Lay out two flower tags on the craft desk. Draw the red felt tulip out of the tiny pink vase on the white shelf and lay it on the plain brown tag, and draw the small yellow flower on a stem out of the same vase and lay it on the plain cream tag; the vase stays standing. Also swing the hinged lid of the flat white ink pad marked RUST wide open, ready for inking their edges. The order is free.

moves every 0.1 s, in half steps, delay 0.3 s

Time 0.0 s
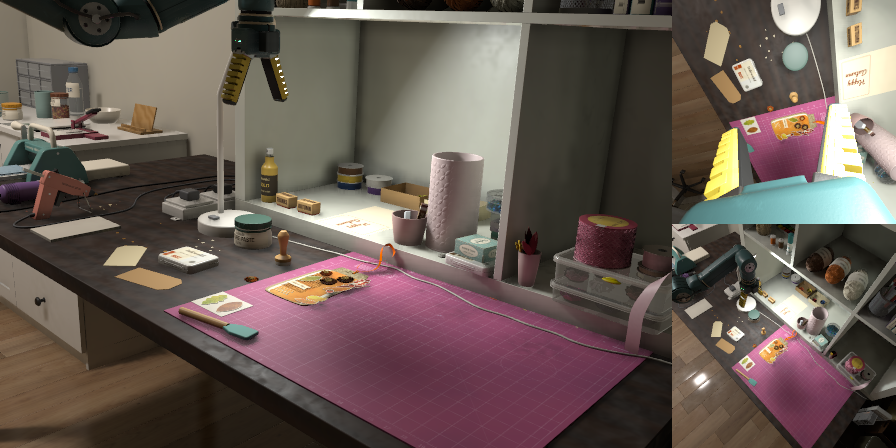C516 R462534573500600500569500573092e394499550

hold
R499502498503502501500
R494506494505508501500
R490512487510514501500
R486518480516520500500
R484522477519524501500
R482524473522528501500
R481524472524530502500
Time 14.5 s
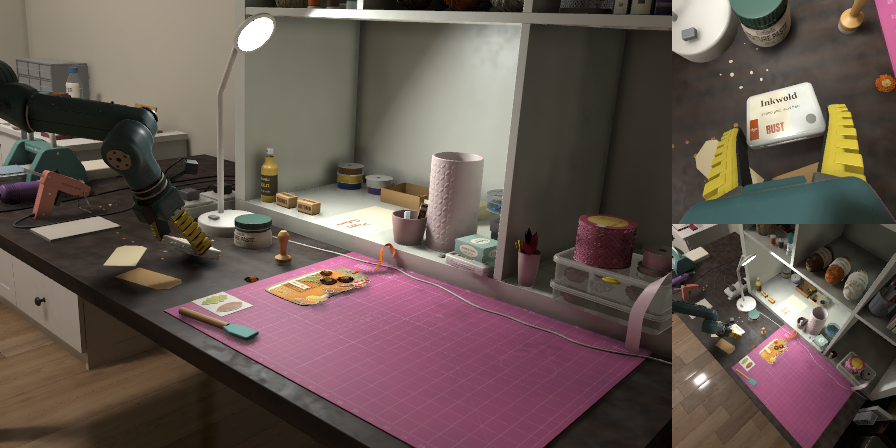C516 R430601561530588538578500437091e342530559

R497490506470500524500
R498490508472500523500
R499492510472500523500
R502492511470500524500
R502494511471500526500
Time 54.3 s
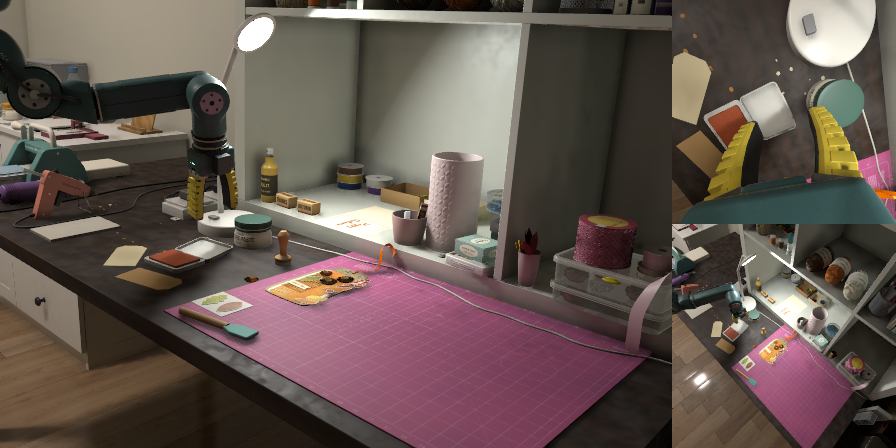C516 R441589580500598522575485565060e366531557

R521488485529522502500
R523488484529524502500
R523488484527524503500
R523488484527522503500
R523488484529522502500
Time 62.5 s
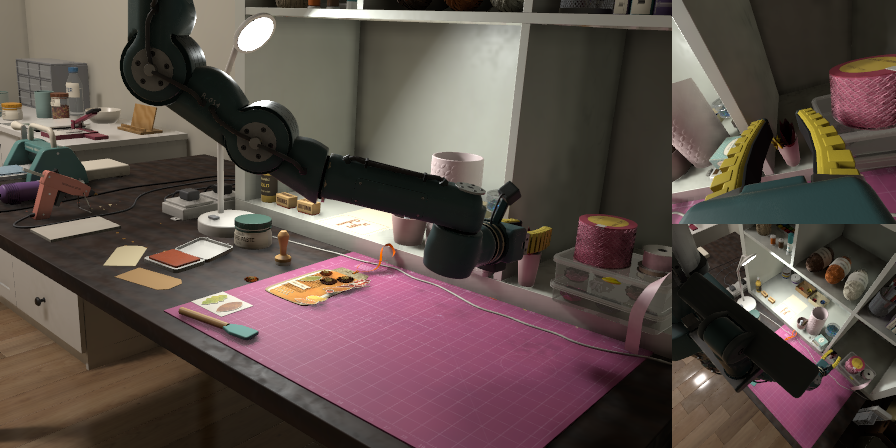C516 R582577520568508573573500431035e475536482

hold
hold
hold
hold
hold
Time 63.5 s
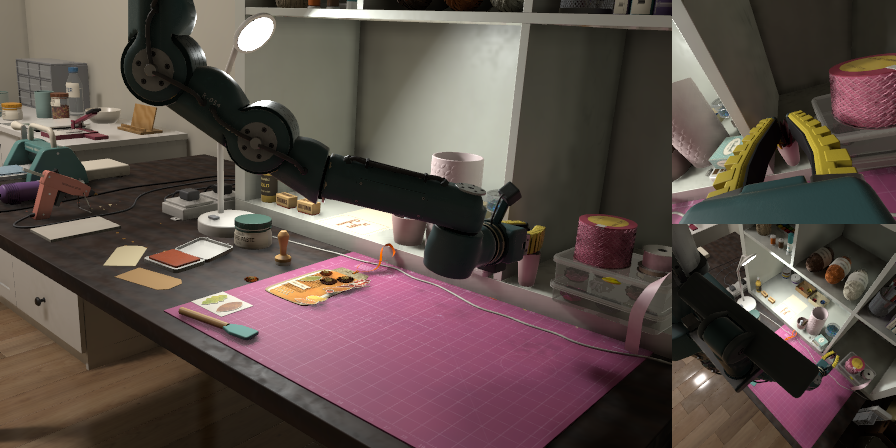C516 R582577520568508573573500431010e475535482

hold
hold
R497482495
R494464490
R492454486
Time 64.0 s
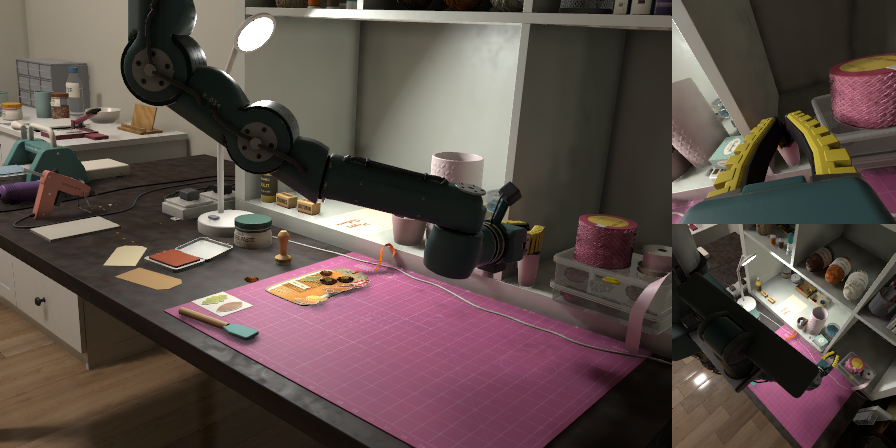C516 R582577520568508573573500431008e475535482

R492452486
R493450488
R493452488
R493458488
R494468490
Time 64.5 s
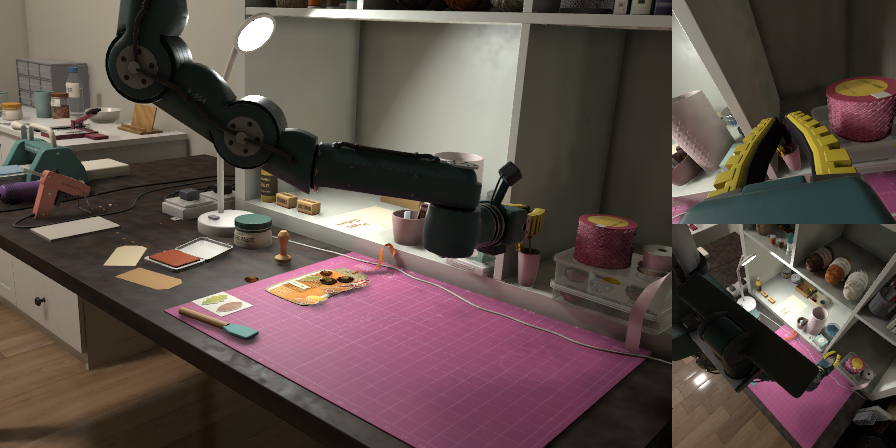C516 R580568517568509572573500431008e470534482

R498482497
R500494500
hold
hold
R484500484
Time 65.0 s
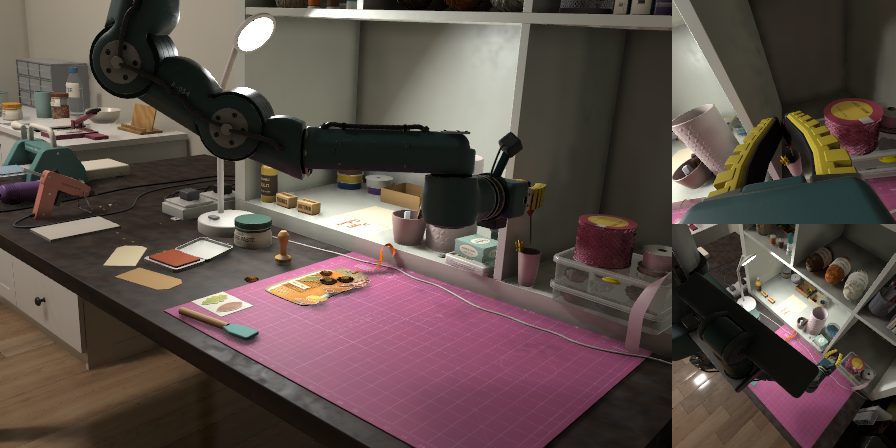C516 R579558514568509572573500431008e467531481

R465502463497500499500
R446504446495498499500
R436504438489494497500
R438508441480488493500
R444512451472484491500
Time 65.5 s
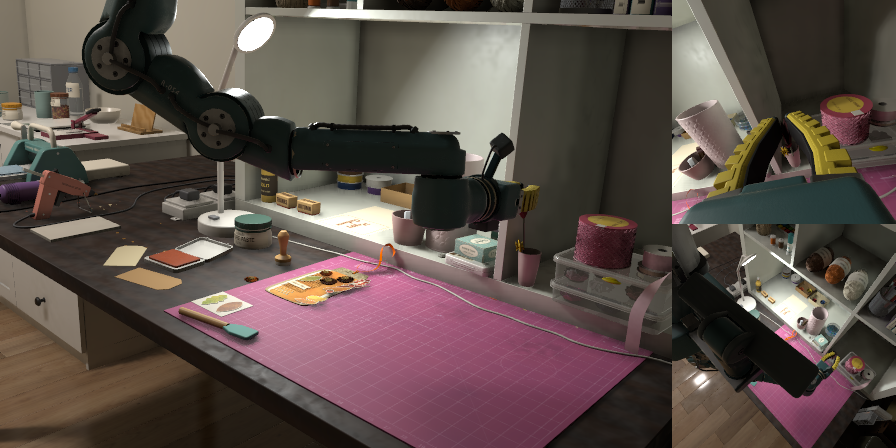C516 R573558509568509572573499431008e463532481

R455514462469482490500
R459516468467480491500
R463514473466480490500
R463514473466482490500
R464516474467482491500
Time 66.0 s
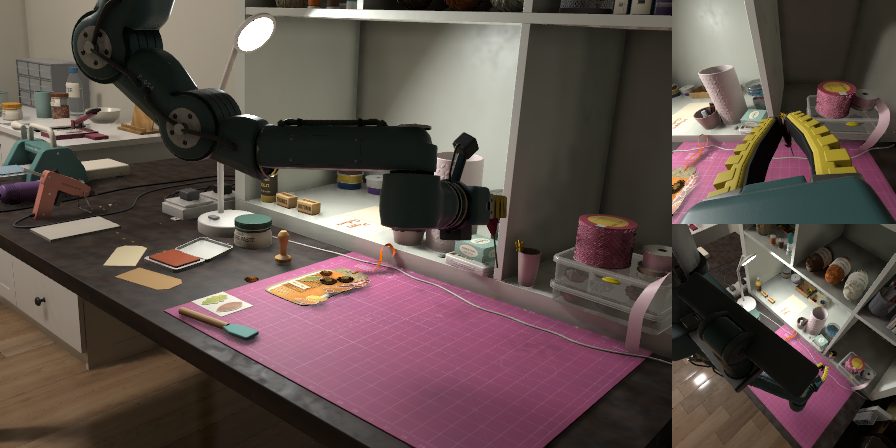C516 R558561495560522577580480443008e455532480

R464514474467482491500
R466512473467482491500
R463514473467482491500
R466514473466482490500
R464514474467482491500
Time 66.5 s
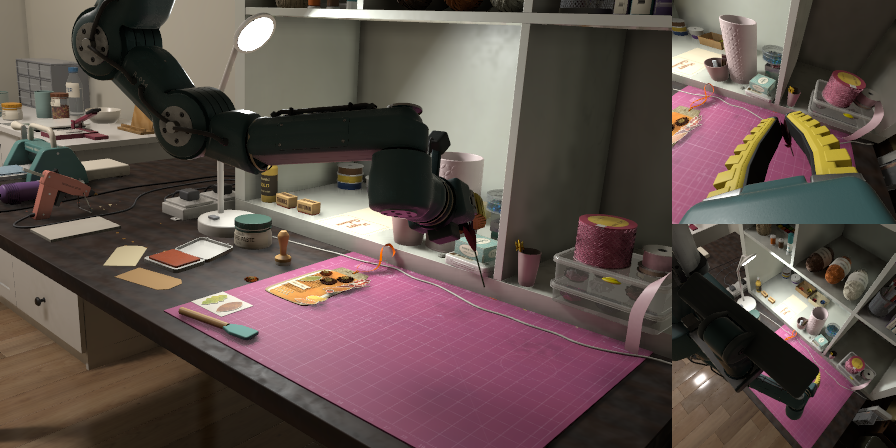C516 R548565488551541576584458467008e453531480

R464514474469482490500
R466514473469482490500
R466514473467482491500
R466514473467482491500
R466514473467482491500
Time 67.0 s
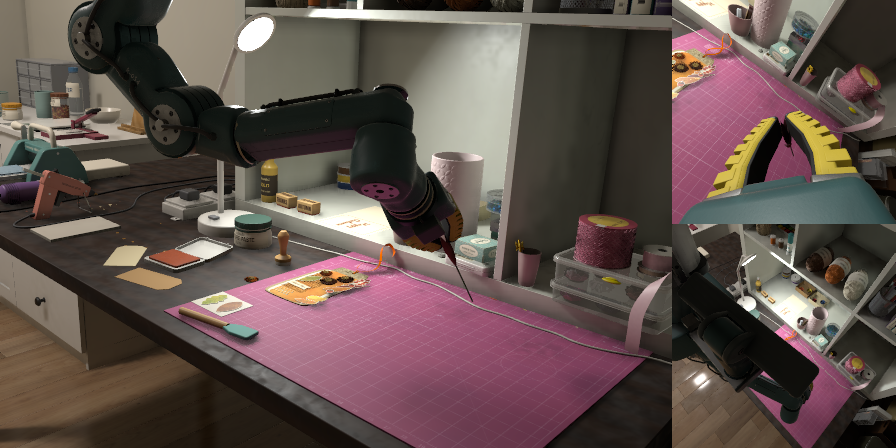C516 R538569480544559568583444496008e449531481

R466514473467484491500
R466514473467484491500
R464514474468482493500
R465514472467482491500
R465514472467482491500
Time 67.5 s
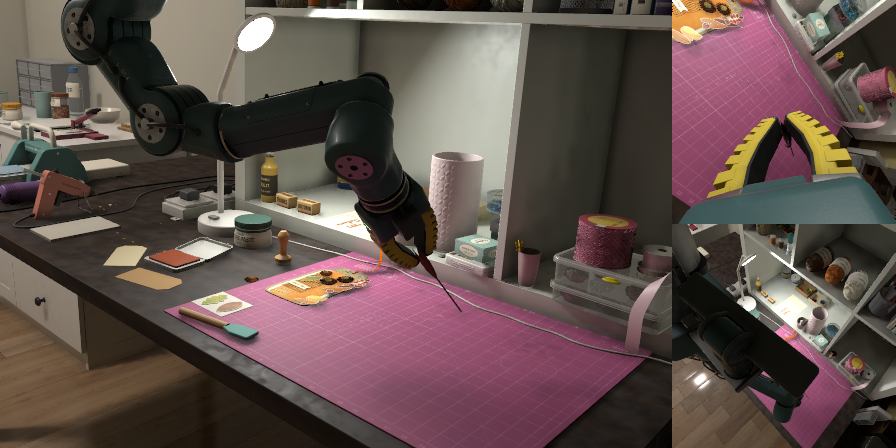C516 R529573473540574554575440527008e444531484

R464514474467484491500e467494515
R466514473469484490500e465500516
R465514472469484490500
R468512472467484491500
R467512475470484492500
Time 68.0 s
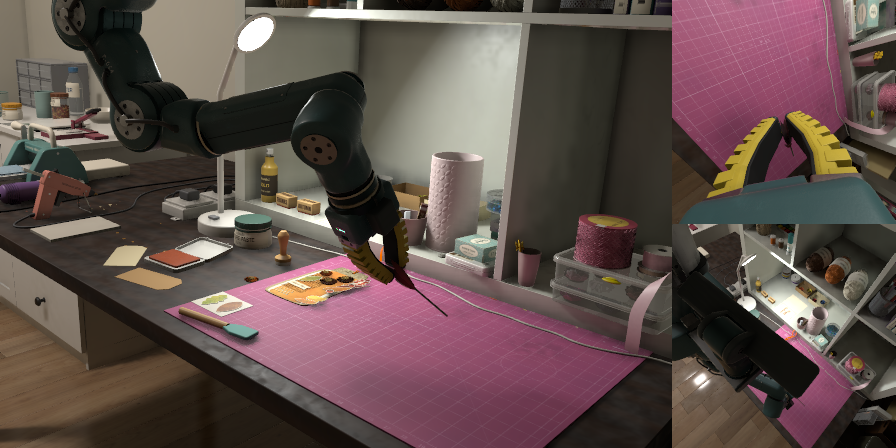C516 R519576465539585536563447556008e436531488

R471512478473486493500
R478508483478490494500
R487506489486492496500
R491504492492496498500
R494502494495498499500
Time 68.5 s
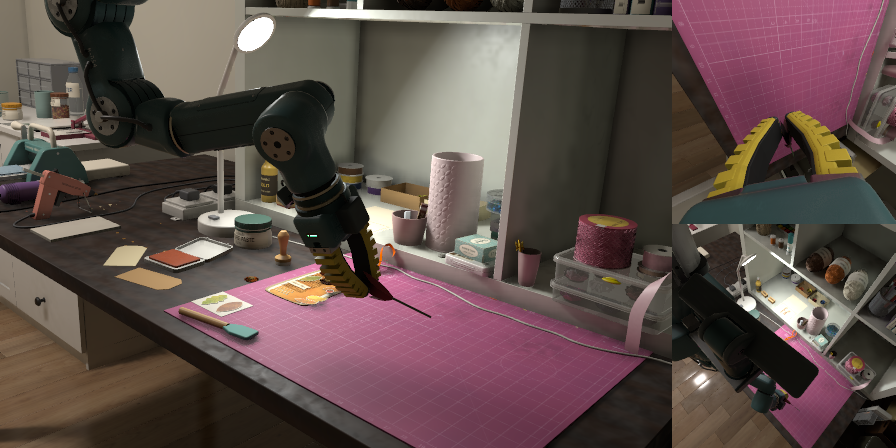C516 R510579458542589518550461577008e426531492

R496502498
R500502500498500501500
hold
hold
B499500500
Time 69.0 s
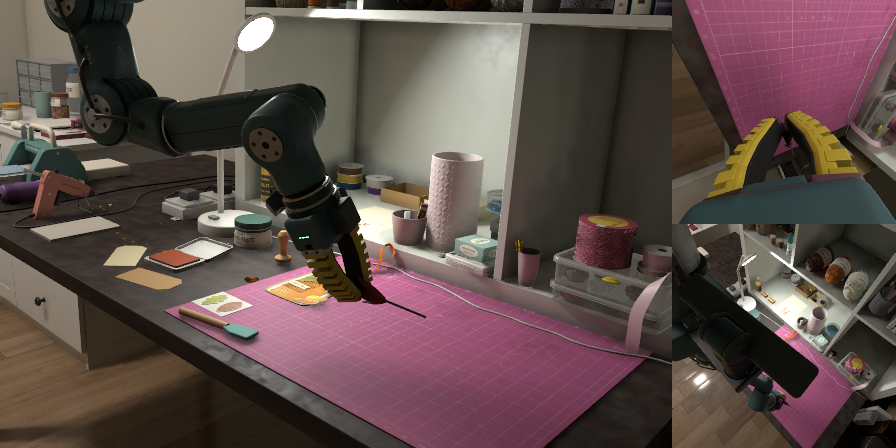C516 R509580456544589513547465581008e423530494

B495500500
B489500500
R498500501 B481500500
B473500500
B465500500
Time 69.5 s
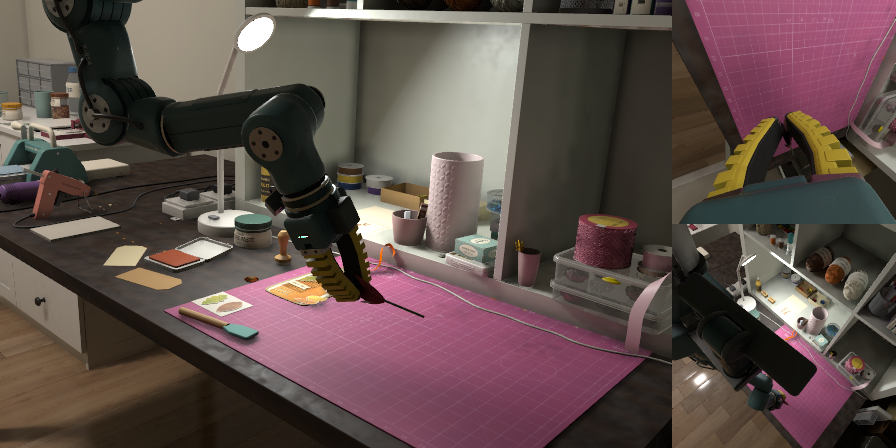C516 R508580457543589513547466581008e423530494

B458499500
B452499500
B446499500
B441499500
B438500500
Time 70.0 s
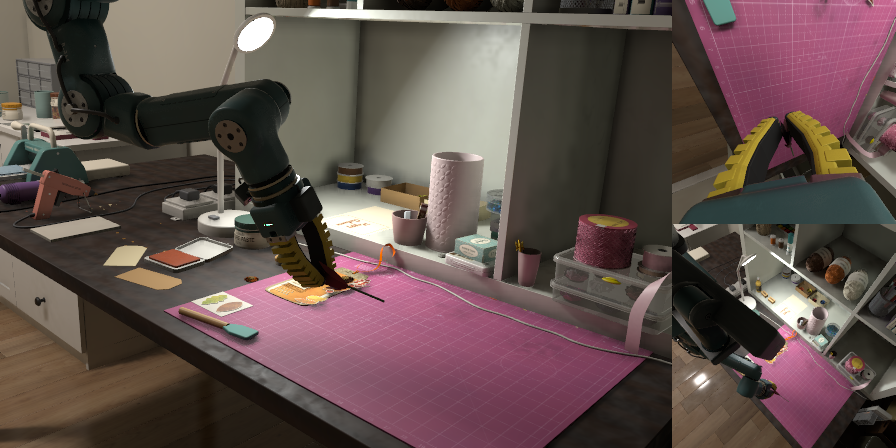C516 R494580470543589513547466581008e411530505

B435499500
R500500500499500498500 B432498500
B430499500
B430500500
B430499500
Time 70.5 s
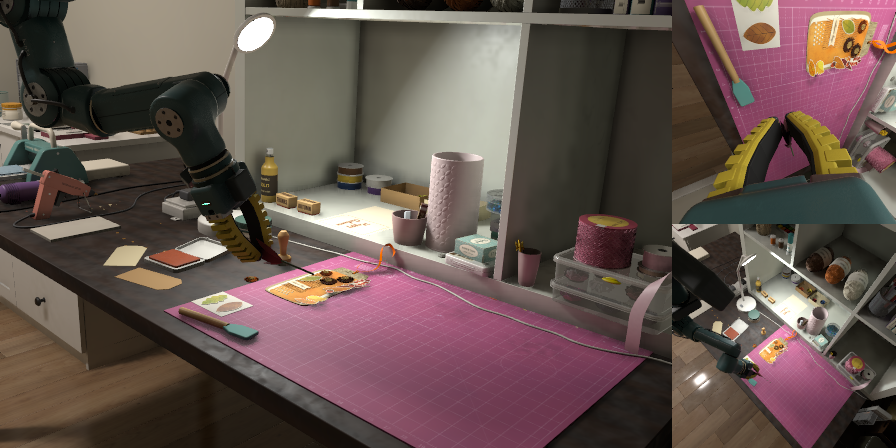C516 R470580493543589513547466581008e387530528

B432499500
B434499500
B437499500
B441499500
B446499500
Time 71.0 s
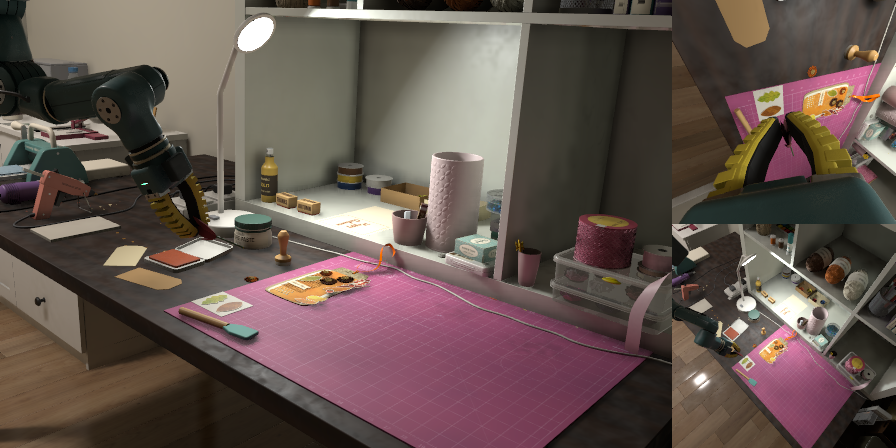C516 R442580520544589513546465582008e359530555

B452500500
B458500500
B464499500
B471499500
B479500500
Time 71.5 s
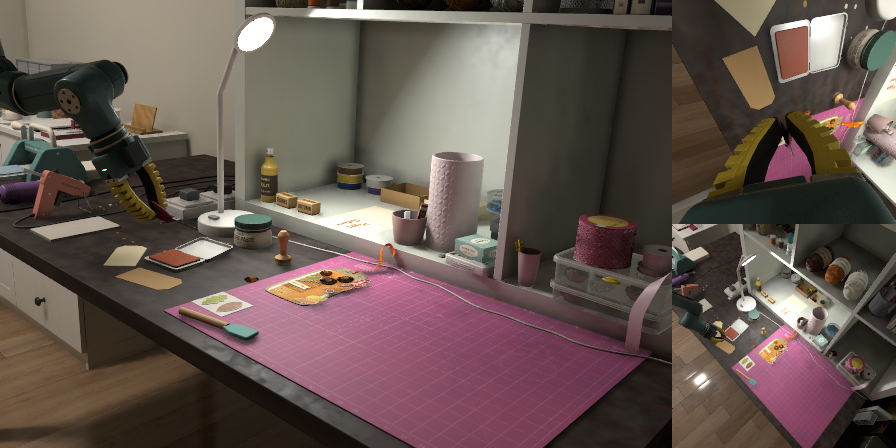C516 R420580541544589513546465582008e336530576

B488500500
B495500500
hold
hold
hold
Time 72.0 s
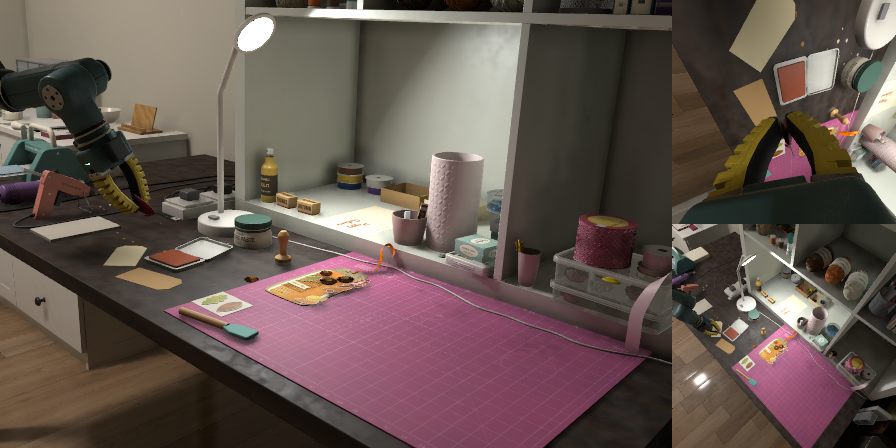C516 R411580549544589513547466582008e325530586

hold
R500522500
R500548500
R500570500
R499582498
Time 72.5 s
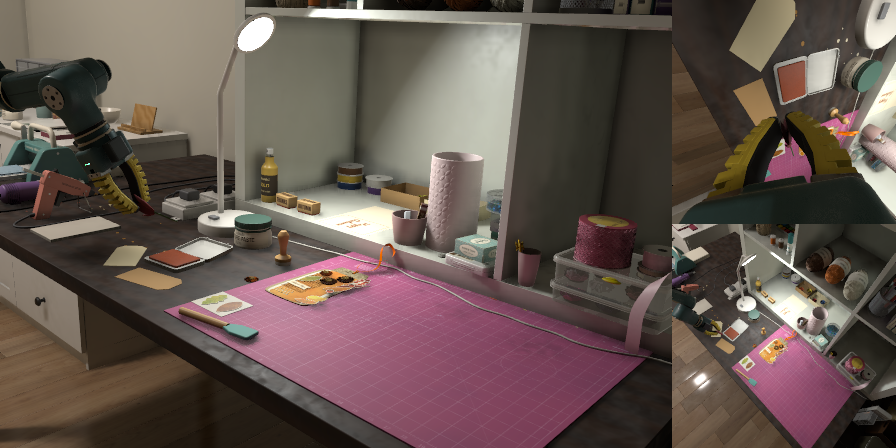C516 R411581548544589513546465582008e325530586

R499578498
R499564498
R499544498
R498530501
R500522500
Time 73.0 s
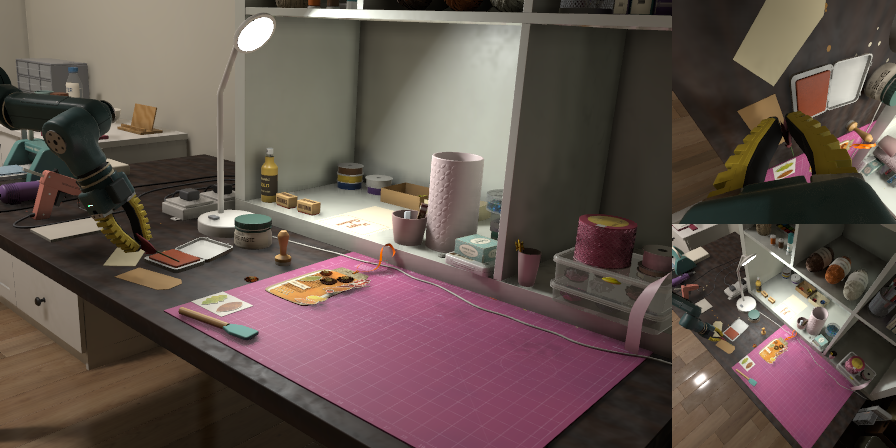C516 R411600548544589513546465582008e327534586

R500518500
R502510499
hold
hold
R498502501501500502521
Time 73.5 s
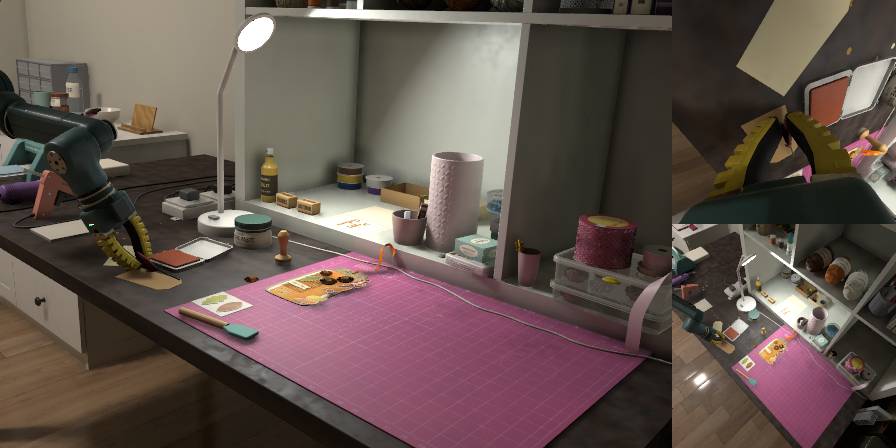C516 R411607548544589513546465582008e328536585

hold
hold
hold
hold
R498502501
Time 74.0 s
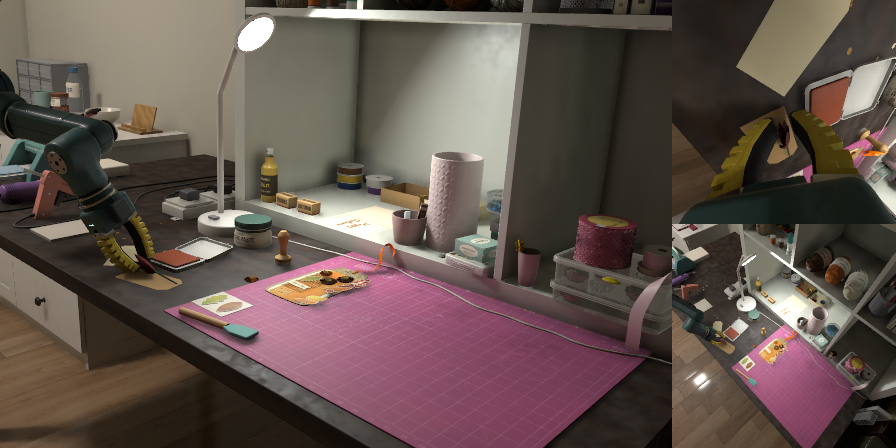C516 R411607548543589513547465581026e328537585

R498500501
hold
R497496499
R497476499
R497454499
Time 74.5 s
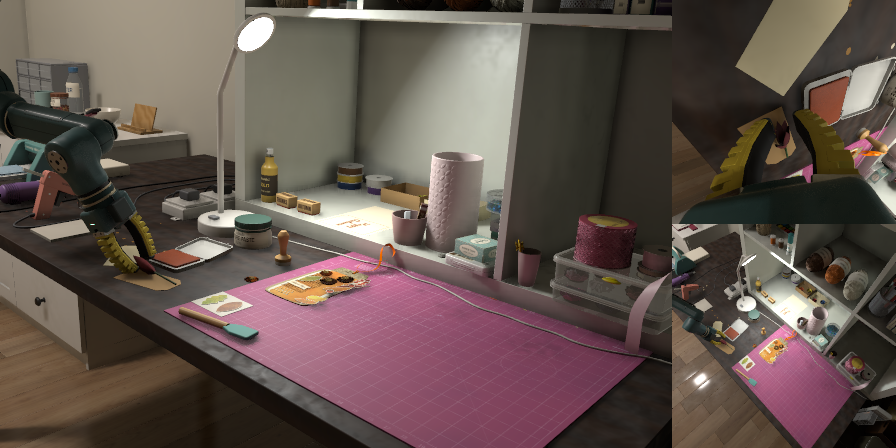C516 R411607548543589513547466582028e328536585

R499434498
R497428499
R497438499
R497456499
R499478498
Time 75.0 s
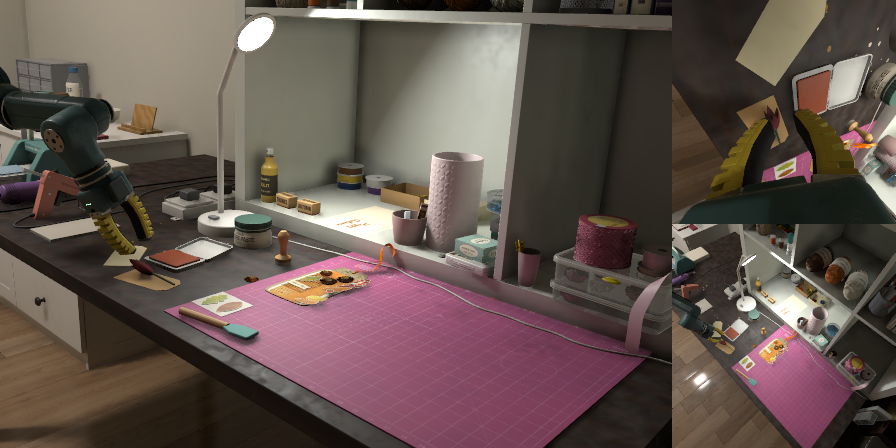C516 R411596548543589513547466581028e327534586

R500494500
hold
hold
R504500502504502502532
R508498507509504504500
R515494510517506509500
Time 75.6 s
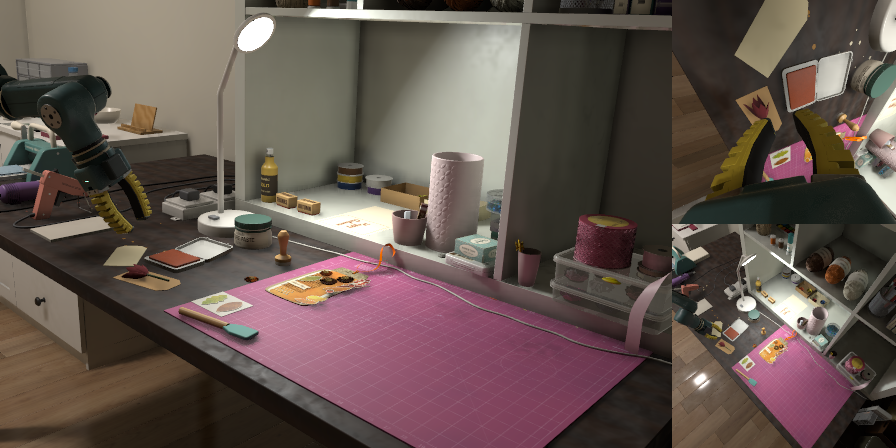C516 R410588548543589513547465581028e326532587

R518492515523510512500
R523490516529512513500
R525490520531514514500
R528490521532514516500
R526490522532514516500
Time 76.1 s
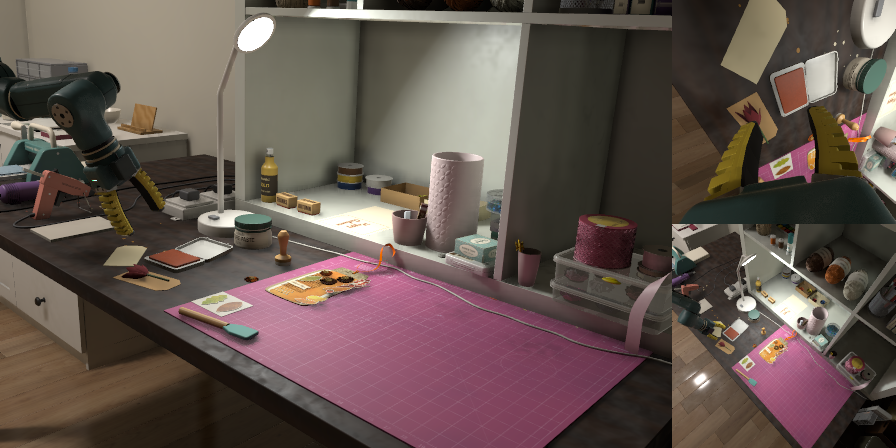C516 R413587550539590521553459574061e331533584

R527488519532514516500
R525490520532512516500
R525488520531512514500
R525488520531514514500
R527490519532514516500
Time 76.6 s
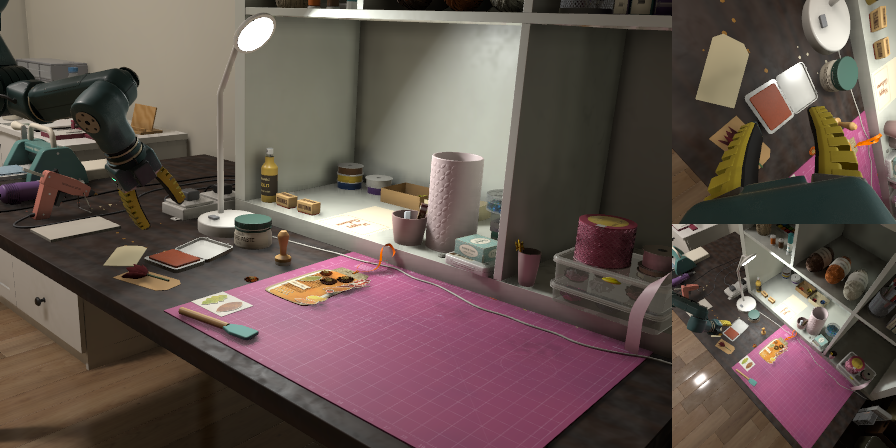C516 R421584556529584546570449550061e343534578

R527490519532514516500
R527488519532514516500
R525488520532514516500
R528488521531514514500
R525490520531514514500
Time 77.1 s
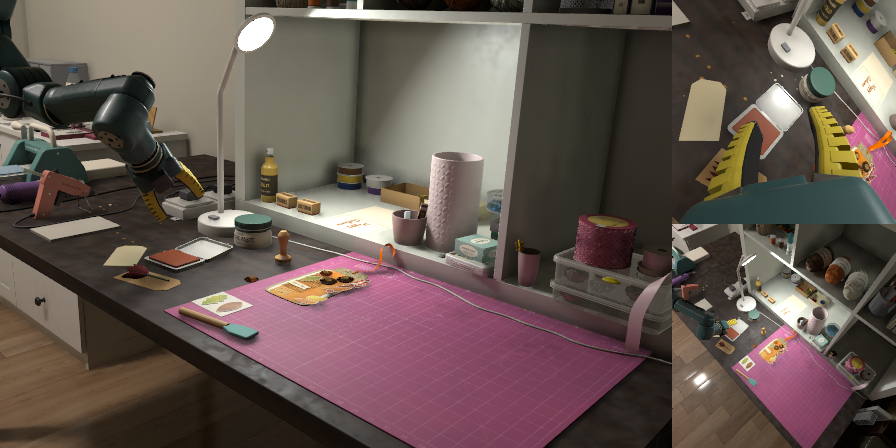C516 R428581561526573564581448526061e354534572

R527490519531514514500
R527488519532514516500
R528488521532514516500
R527488519531514514500
R527490519531514514500
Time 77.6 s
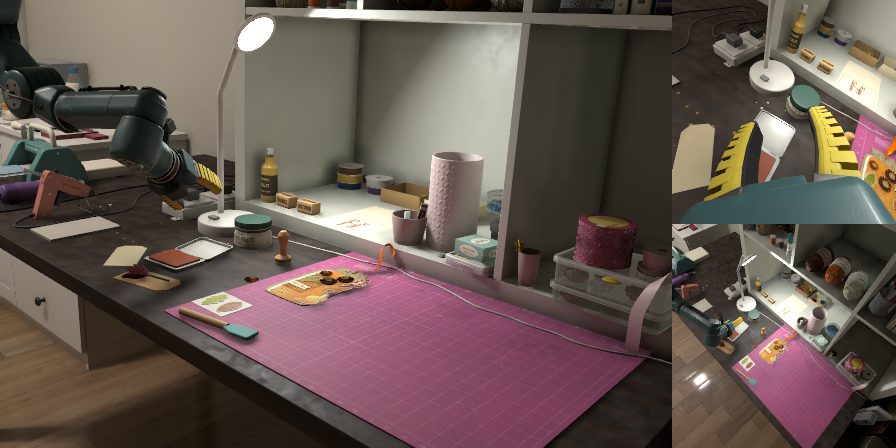C516 R436578568526552581591459498061e361533567

R529488518530514515500
R527488519531514517500
R527488519532514516500
R526490517531514514500
R525490515528514512500
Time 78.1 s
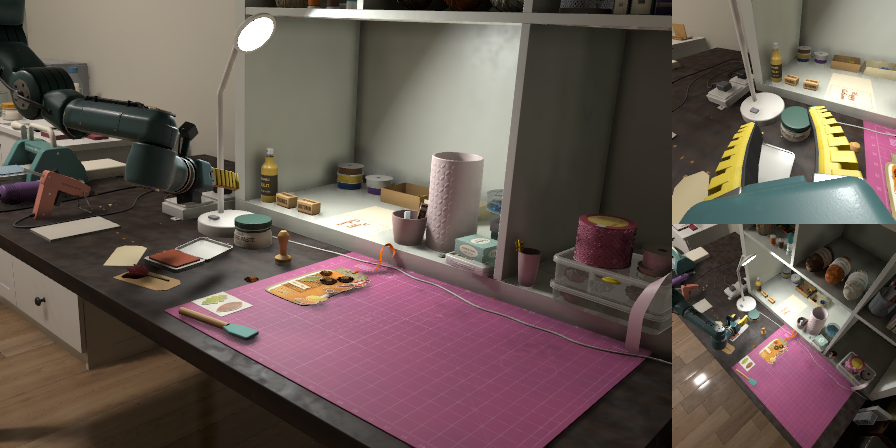C516 R444575573530531590594477476061e367533563

R519494512522510510500
R514494508516508507500
R507496505509504504500
R502498503505502501500
R503500501503502501500
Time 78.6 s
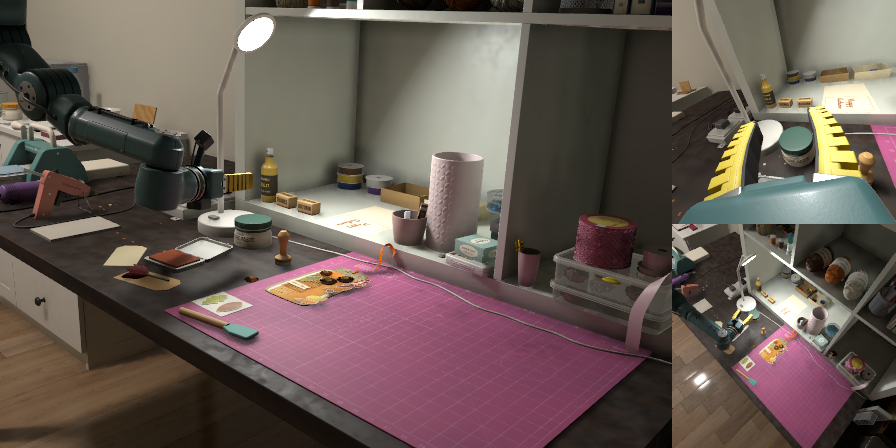C516 R450572577538511592593497462061e370533562

hold
R500500500
hold
B501500500
B505500500
B511500500
B519500500
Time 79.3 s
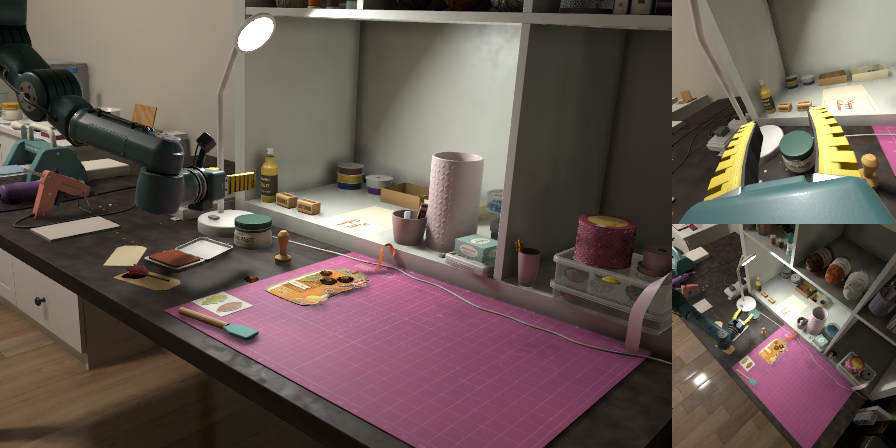C516 R451572578540508591592500460061e370533562

B528500500
B536501500
B542501500
B548500500
B554501499
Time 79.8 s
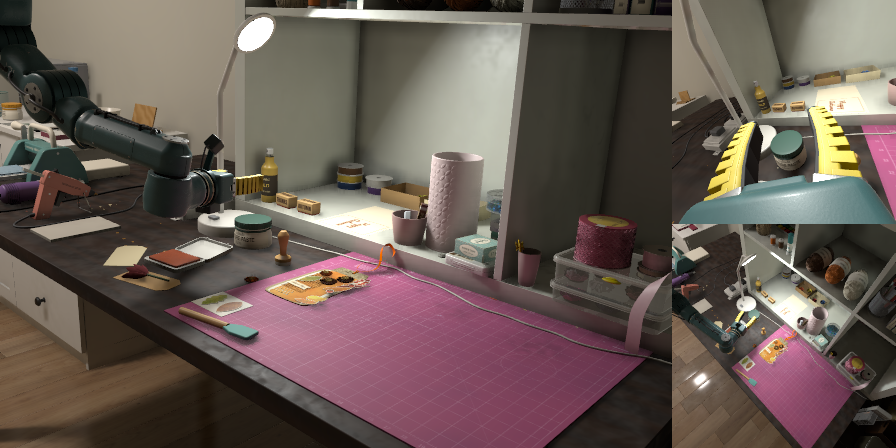C516 R455572574540508591592500460061e376533556

B559501499
B563501500
B566501500
B569501500
B570501500
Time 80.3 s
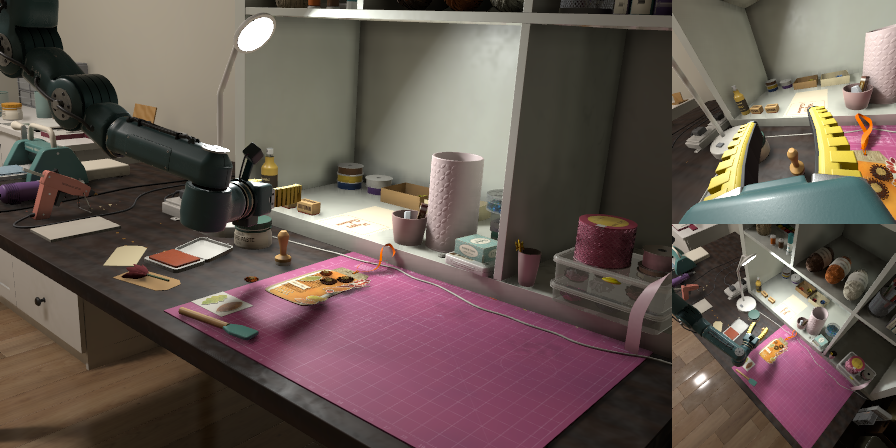C516 R477572554540508591592500460061e396533537

B570501500
B569501500
B568501499
B565501499
B562501500
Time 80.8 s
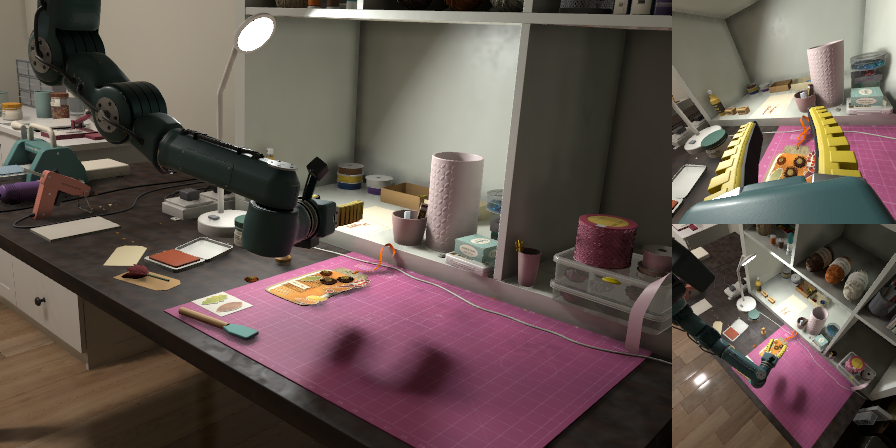C516 R504572527540509591592500460061e423533511

B558501500
B552501500
B546501500
B540501500
B533500500
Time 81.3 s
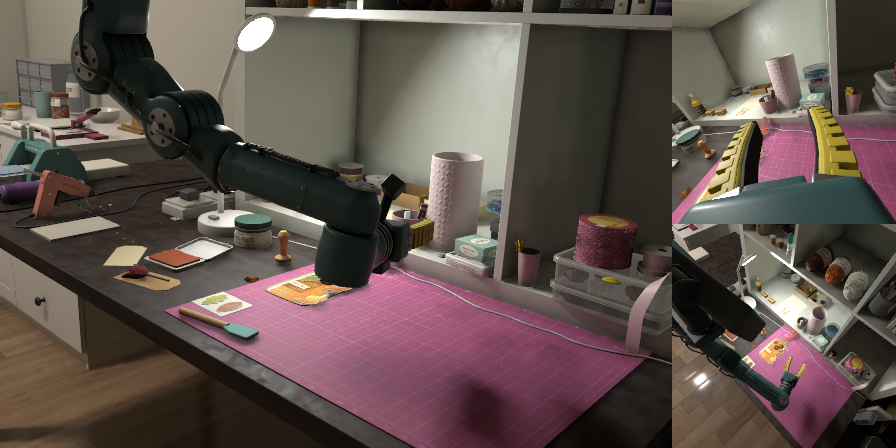C516 R530572503540509591592500460061e449533487

B526500500
B518501500
B510500500
hold
hold
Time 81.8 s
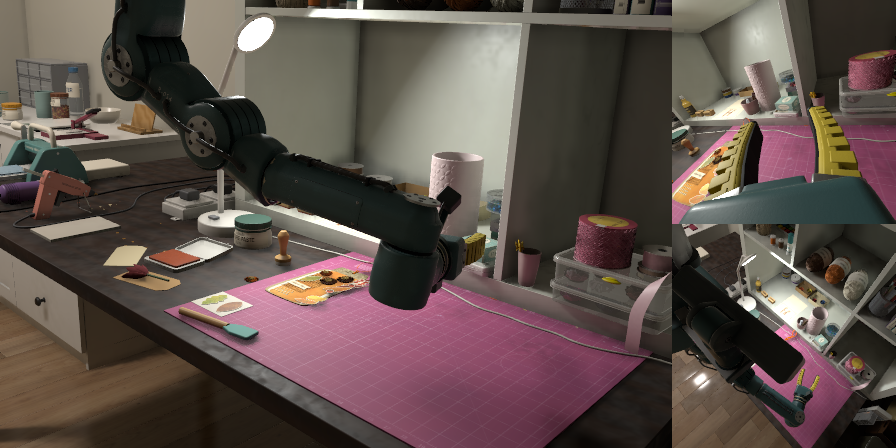C516 R545572489540509591592500460061e464533473

hold
hold
hold
R514504513
R532510528
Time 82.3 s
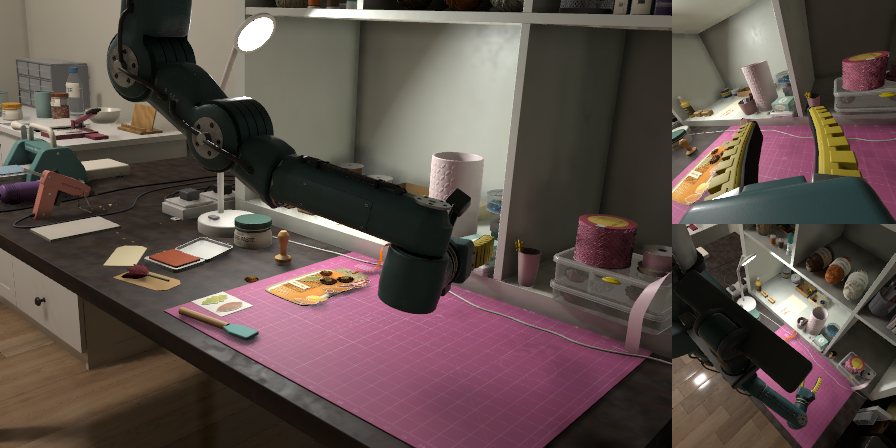C516 R547572487540509591592500460061e466533471

R551516544
R562520554
R570522561
R573524562
R568522558
